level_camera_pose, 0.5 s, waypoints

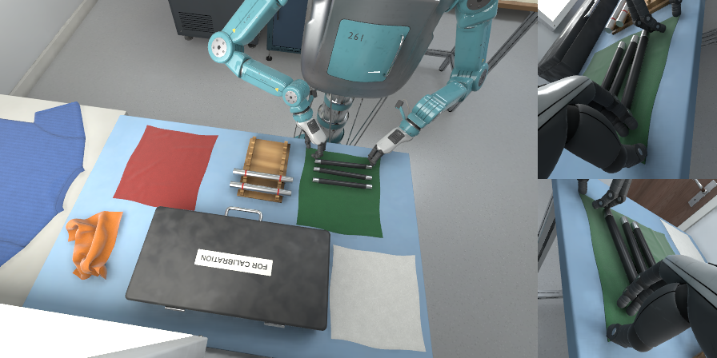R 184 818 552, 2 100 -3, 60 -3 -80, 24, tips 15 27 124, 21 66 125, 4 66 126. L 408 815 519, -3 100 -3, 80 4 60, 21, tips 15 -29 124, 21 -65 125, 4 -65 124. Base. Camera 1683, 3 89 46, 100 -3 0
R546704388502600497560497420024t500500500i500500500m500500500 L602704380497600497580504560021t500500500i500500500m500500500 B500500500

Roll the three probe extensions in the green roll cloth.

R546705388502600497560497420024t500499500 L603705380498600499580502560022t500501501i500499500m500500501
